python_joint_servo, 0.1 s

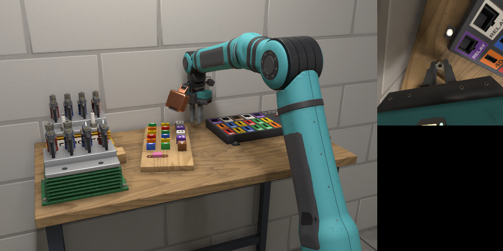R joints 7 21 84 0 75 -128, 856 -91 36, 0 0 -100, -86 -52 0, 18. Base. Camera -335 613 531, 82 -46 -35, -49 -87 0
arm.servo_j([0.114, 0.366, 1.458, 0.000, 1.315, -2.227])
arm.gripper.move(0.018)
base.move(0.000, 0.000, 0.000)

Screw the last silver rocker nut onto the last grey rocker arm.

arm.servo_j([0.062, 0.315, 1.449, 0.000, 1.377, -2.298])
arm.gripper.move(0.000)
